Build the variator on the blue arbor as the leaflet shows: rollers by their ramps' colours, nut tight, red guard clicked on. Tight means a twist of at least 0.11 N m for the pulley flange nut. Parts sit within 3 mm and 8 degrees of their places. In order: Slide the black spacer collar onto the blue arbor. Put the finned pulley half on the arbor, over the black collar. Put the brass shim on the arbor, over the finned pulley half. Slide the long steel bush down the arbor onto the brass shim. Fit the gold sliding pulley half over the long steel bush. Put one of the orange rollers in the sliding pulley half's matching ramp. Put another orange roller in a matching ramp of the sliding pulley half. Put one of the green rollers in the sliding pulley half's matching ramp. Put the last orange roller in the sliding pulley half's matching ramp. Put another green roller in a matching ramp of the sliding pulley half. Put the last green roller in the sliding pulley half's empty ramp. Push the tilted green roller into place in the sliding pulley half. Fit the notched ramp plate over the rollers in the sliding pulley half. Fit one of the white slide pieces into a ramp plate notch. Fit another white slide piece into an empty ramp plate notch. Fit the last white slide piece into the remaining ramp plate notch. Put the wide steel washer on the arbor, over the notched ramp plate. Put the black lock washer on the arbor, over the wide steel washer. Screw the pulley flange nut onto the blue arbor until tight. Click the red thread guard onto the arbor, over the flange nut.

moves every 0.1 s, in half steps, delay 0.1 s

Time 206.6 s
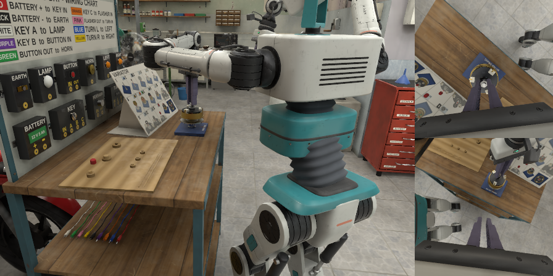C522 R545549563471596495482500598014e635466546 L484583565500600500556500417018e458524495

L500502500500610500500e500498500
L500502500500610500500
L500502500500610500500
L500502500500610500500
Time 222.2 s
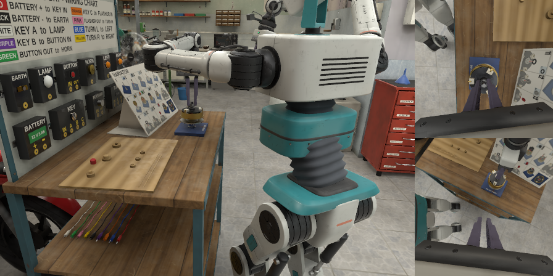C522 R545549563471596495482500598014e635466546 L483584565500600500400500500018e459526495

hold
hold
hold
hold
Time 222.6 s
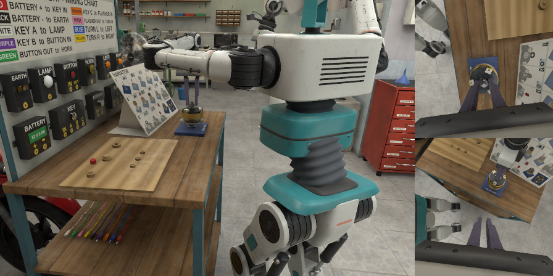C522 R545549563471596495482500598014e635466546 L483584565500600500400500508026e458525495

L500500500500490500500
L500500500500470500500
L500500500500442500500
L500500500500416500500
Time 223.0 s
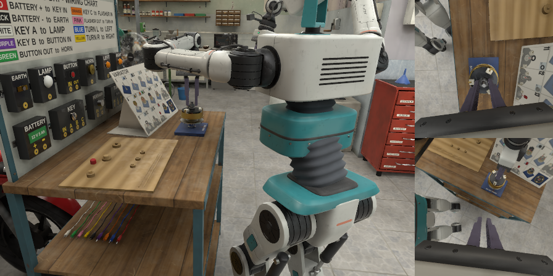C522 R545549563471596495482500598014e635466546 L483583565500600500400500497026e458525495

L500500500500400500500e500496500
L500500500500394500500
L500500500500392500500
L500502500500392500500e500498500
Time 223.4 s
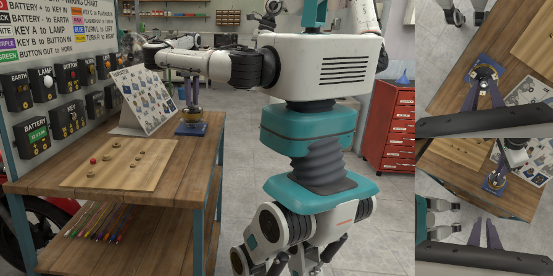C522 R545549563471596495482500598014e635466546 L484583565500600500426500433026e458525495

L500500500500394500500
L500498500500394500500
L500500500500394500500e500496500
L500500500500394500500
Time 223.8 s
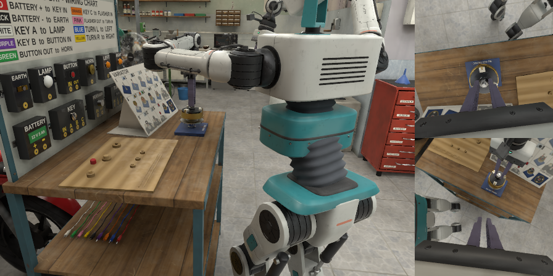C522 R545549563471596495482500598014e635466546 L484583565500600500498500400026e458525495

L500500500500392500500
L500500500500392500500
L500500500498394500500e503494503
L500500500498394500500
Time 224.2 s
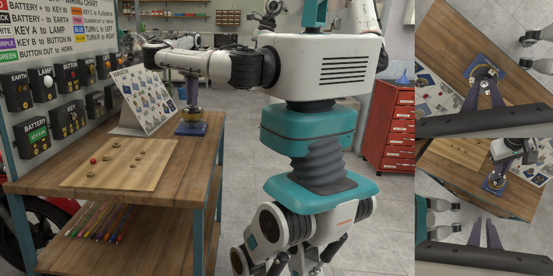C522 R545549563471596495482500598014e635466546 L483584565500600500578500438026e458525495

L500500500500394500500
L500500500500392500500e500500498
L498500498500392500500
L500500500500394500500
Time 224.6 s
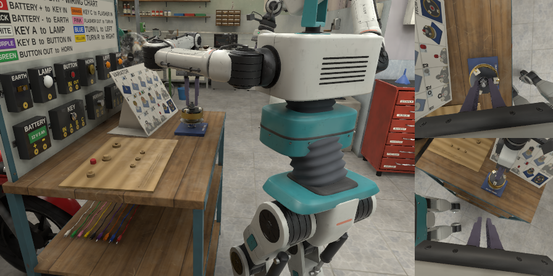C522 R545549563471596495482500598014e635466546 L483584565500600500600500504026e459525495

L500500500500394500500e500494498
L500500500500394500500
L500498500502392500500
L500500500502392500500
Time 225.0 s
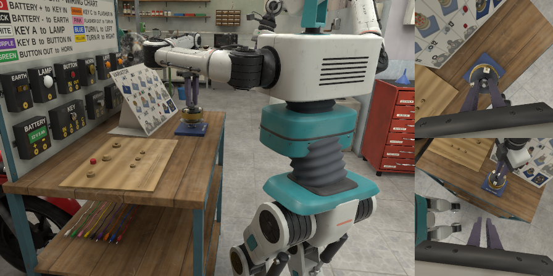C522 R545549563471596495482500598014e635466546 L483583565499600500566501575026e459524495

L500500500500394498500e500496500
L500500500500394498500
L500500500500408500500
L500502500500430500500
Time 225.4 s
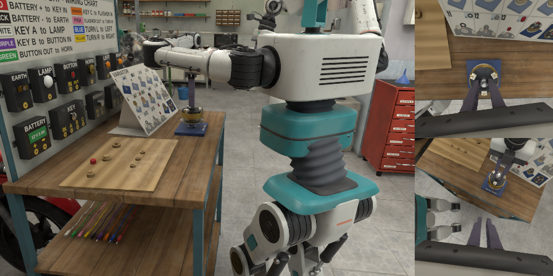C522 R545549563471596495482500598014e635466546 L483583565500600500491500600026e458524494

L500500500500456500500
L500500500
hold
L500500500500500500500
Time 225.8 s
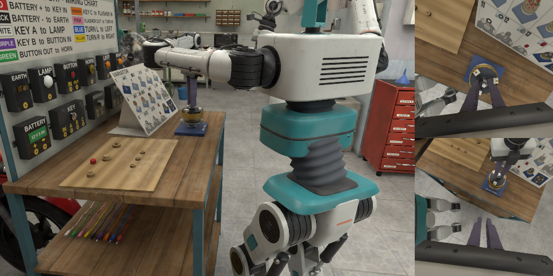C522 R545549563471596495482500598014e635466546 L483583565500600500457500590026e458524495

hold
hold
L500500500500500500483
hold
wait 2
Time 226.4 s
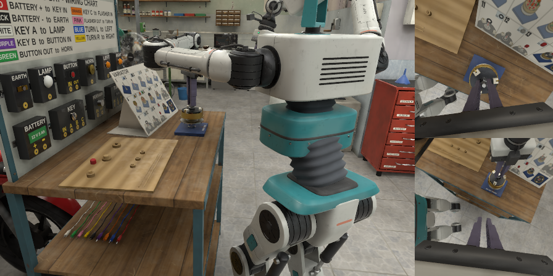C522 R545549563471596495482500598014e635466546 L483584565500600500457500590018e458524495

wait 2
L500500500500512500500
L500500500500532500500e500494498
L500500500500558500500
L500500500500584500500
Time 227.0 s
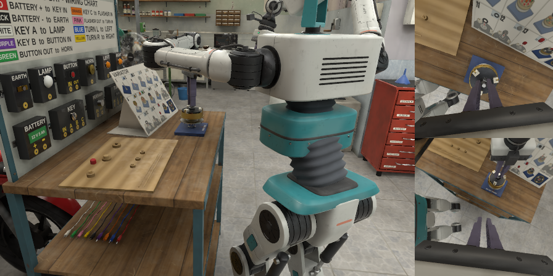C522 R545549563471596495482500598014e635466546 L483584565500600500467500594018e458524494

L500500500500600500500
L500500500500606500500e500496498
L500500500500606500500
L500500500500606500500
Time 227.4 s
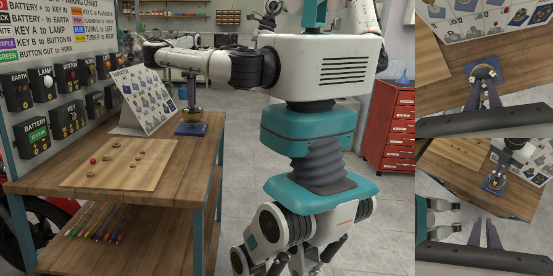C522 R545549563471596495482500598014e635466546 L483584565500600500537500593018e458524495

L500500500500608500500
L500500500500608500500
L500500498500606500500e500496500
L500500498500606500500
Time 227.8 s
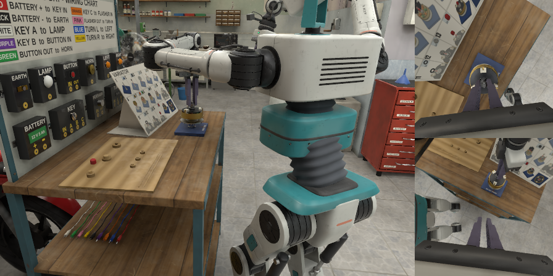C522 R545549563471596495482500598014e635466546 L483584565500600500593500537018e459525495

L500500498500608500500
L500500498500608500500
L500500498500606500500e500498502
L500500498500606500500
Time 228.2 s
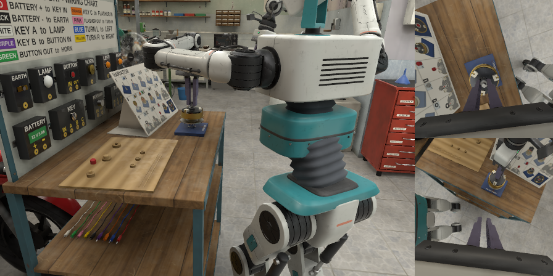C522 R545549563471596495482500598014e635467546 L484584565500600500591500458018e458525495

L500500498500606500500
L500500498500608500500
L500500498500608500500e500496500
L498500500500606500500
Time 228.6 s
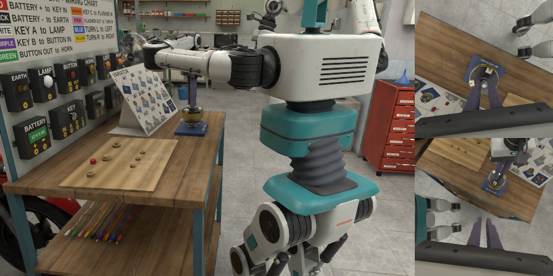C522 R545549563471596495482500598014e635466546 L484584565500600500532500405018e458525495

L498500500500606500500
L498500500500606500500
L498500500500608500500e500500500
L498500500500608500500
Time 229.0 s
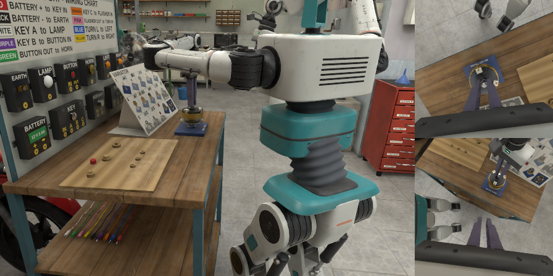C522 R545549563471596495482500598014e635466546 L484584565500600500454500411018e458526495

L498500500500606500500
L500500500500606500500e500496498
L500500500500592500500
L500500500500570500500
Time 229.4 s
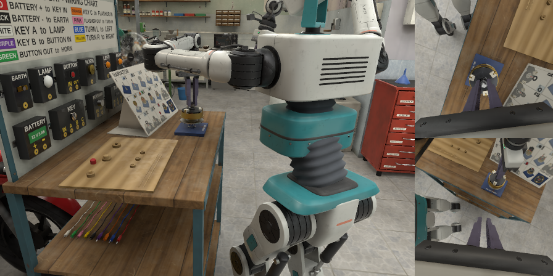C522 R545549563471596495482500598014e635466546 L483584565500600500404500472018e458525495

L500500500500544500510
L500500500500518500508
L500500500500504500500
hold
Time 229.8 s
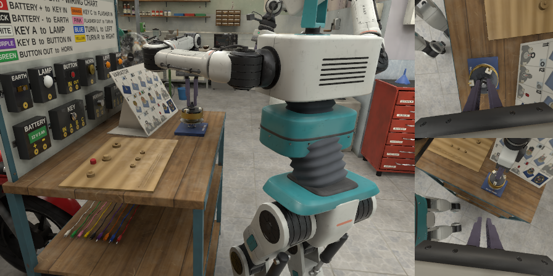C522 R545549563471596495482500598014e635466546 L483584565500600500400500508018e458526495

hold
hold
L500500500500488500500
L500500500500470500500
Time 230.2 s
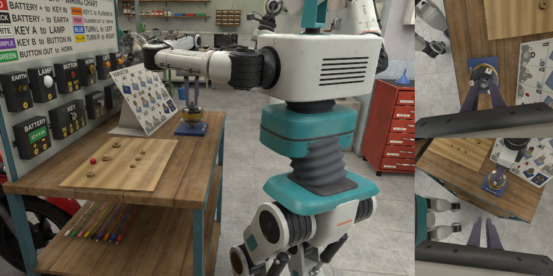C522 R545549563471596495482500598014e635466546 L483584565500600500400500508026e458526495

L500500500500444500500
L500500500500416500500e500496500
L500500500500398500500
L500500500500394500500
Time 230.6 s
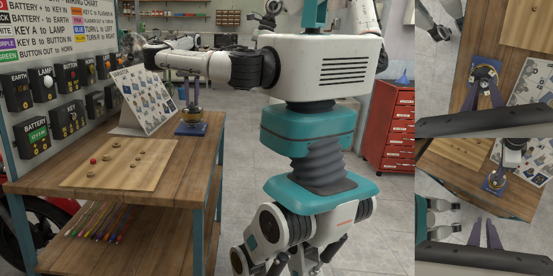C522 R545549563471596495482500598014e635466546 L483584565500600500409500458026e458525495

L500500500500394500500e500498500
L500500500500392500500
L500500500500392500500
L500500500500394500500e500496500
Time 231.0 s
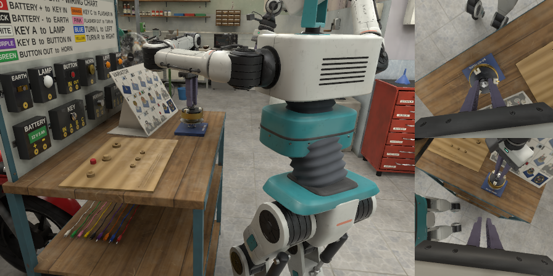C522 R545549563471596495482500598014e635466546 L483584565500600500459500409026e458525494

L500500500500394500500
L500500500500394500500
L500500500500394500500
L500500500498392500500e503494503
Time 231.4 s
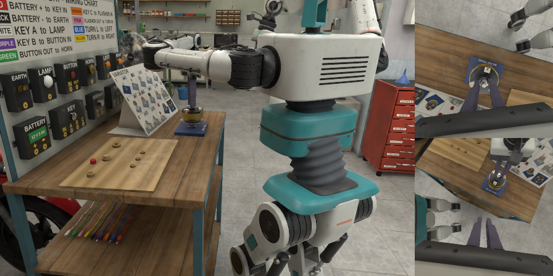C522 R545549563471596495482500598014e635466546 L483584565500600501538500407026e458525494

L500500500498392500500
L500500500500394500500
L500500500500394500500
L500500500500392500500e500496498
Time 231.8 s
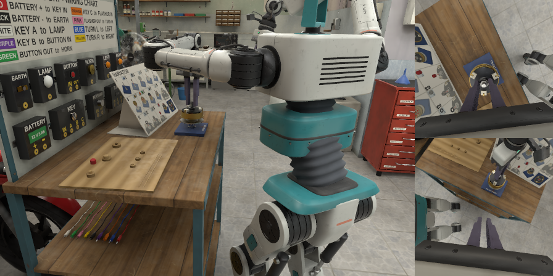C522 R545549563471596495482500598014e635466546 L484584565500600500593500464026e458525495

L500500500500392500500
L500500500500394500500
L500500500500394500500e500496498
L500500500500394500500
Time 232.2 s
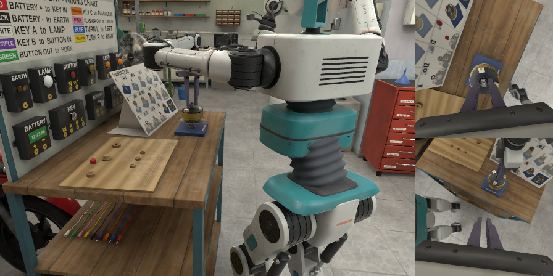C522 R545549563471596495482500598014e635466546 L483584565500600500590500543026e459525495

L500498500502394500500
L500500500502392500500
L500500500500392498500e500496500
L500500500500394498500
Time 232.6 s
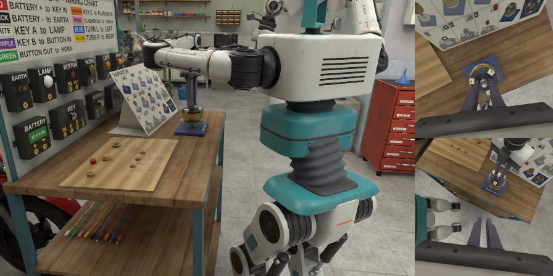C522 R545549563471596495482500598014e635466546 L483584565500600500531500595026e458525494

L500500500500408500500
L500502500500430500500
L500500500500458500500
L500500500500482500500
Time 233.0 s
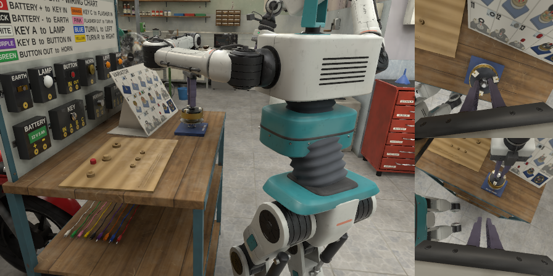C522 R545549563471596495482500598014e635466546 L483584565500600500461500592026e458524494

hold
hold
L500500500500502500483
hold
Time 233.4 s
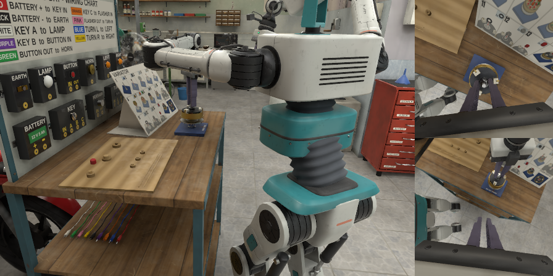C522 R545549563471596495482500598014e635466546 L483584565500600500457500590026e458524494

L500500500500500500500
hold
L500500500500502500500
L500500500500520500500
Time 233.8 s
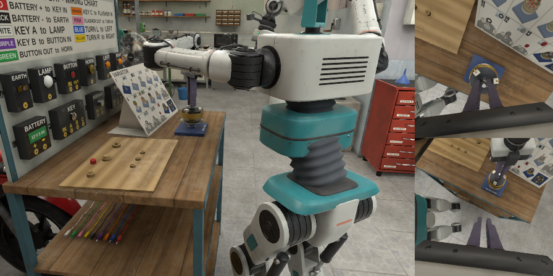C522 R545549563471596495482500598014e635466546 L483584565500600500457500590018e458524494

L500500500500542500500e500494498
L500500500500568500500
L500500500500590500500
L500500500500602500500
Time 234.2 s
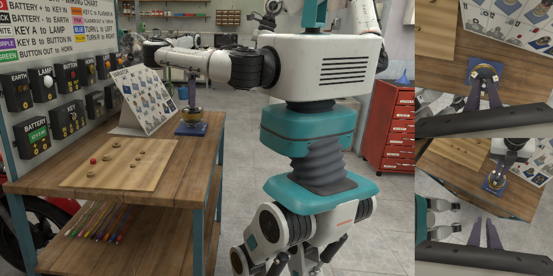C522 R545549563471596495482500598014e635466546 L483584565500600500487500599018e458524494

L500500500500604500500e500496498
L500500500500604500500
L500500500500604500500
L500500500500604500500
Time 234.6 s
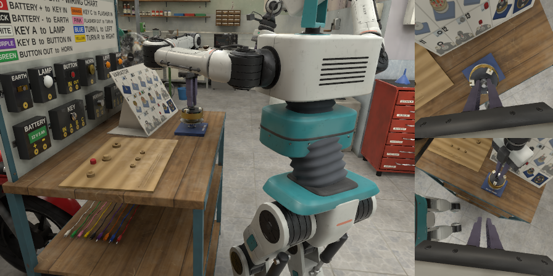C522 R545549563471596495482500598014e635466546 L483584565500600500560500580018e458524495

L500500500500604500500
L500500500500606500500e500500500
L500500500500606500500
L500500500500604500500
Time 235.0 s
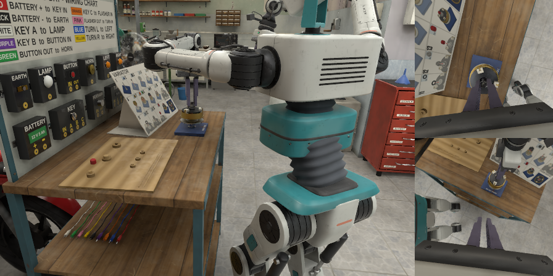C522 R545549563471596495482500598014e635466546 L483584565500600500599500513018e459525495

L500500500500604500500e500496498
L500500500500604500500
L500500498500604500500
L500500500500604500500
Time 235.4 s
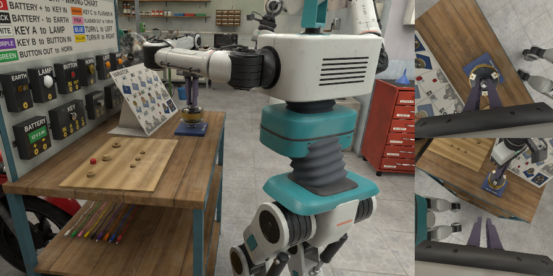C522 R545549563471596495482500598014e635466546 L484584565500600500579500439018e459525495

L500500500500602500500e500500500
L500500500500592500500
L500500500500580500500
L500500500500562500500
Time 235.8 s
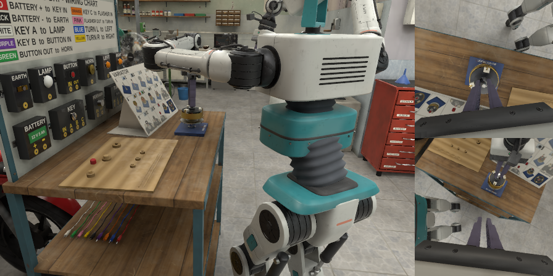C522 R545548563471596495482500598014e635466546 L484584565500600500516500401018e458525495

L500500500500544500500
L500500500500536500500
L500500500500536500500
L500500500500536500500e500492498
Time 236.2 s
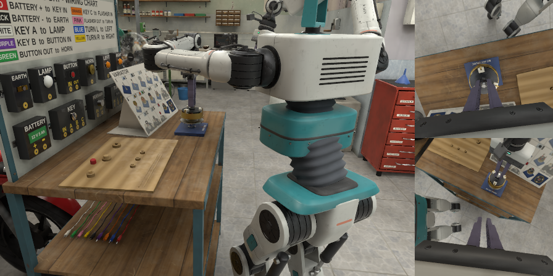C522 R545549563471596495482500598014e635466546 L484584565500600500478500403018e458526495

L500500500500536500500
L500500500500536500500
L500500500500534500500
L500500500500528500500
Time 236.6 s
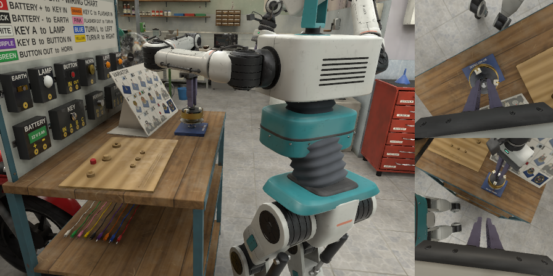C522 R545549563471596495482500598014e635466546 L484584565500600500453500412019e458525495

L500500500500522500500
hold
hold
L500500500500502500510
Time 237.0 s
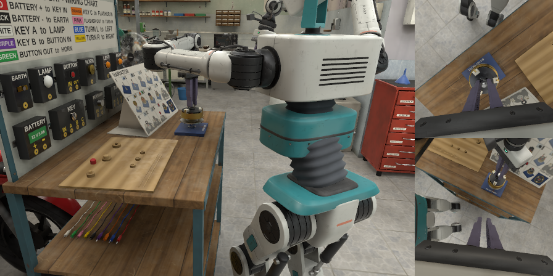C522 R545549563471596495482500598014e635466546 L483584565500600500441500420020e458525495

L500500500500502500508
hold
hold
L500498500500502500500
L500486500
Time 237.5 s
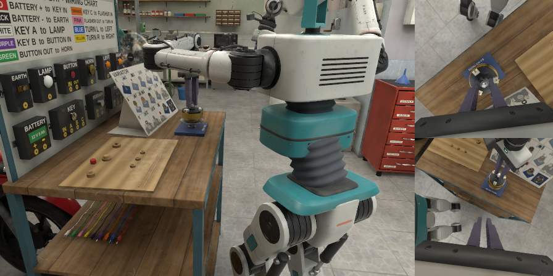C522 R545549563471596495482500598014e635466546 L483584565500600500440500420030e458525495

L497472497500500500504
L481462478
L461460456500496500500
L444478435500486500500
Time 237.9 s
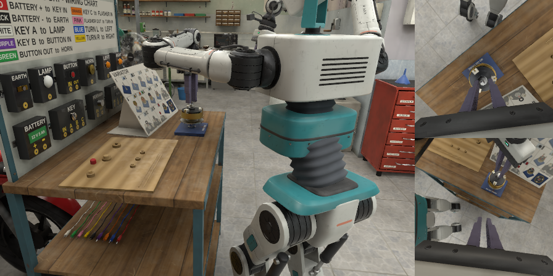C522 R545549563471596495482500598014e635466546 L482579563500600500440500420032e457523493

L433502423500476500500e461500419
L428520418500470498500
L430524418498466498500
L430524418498462500500
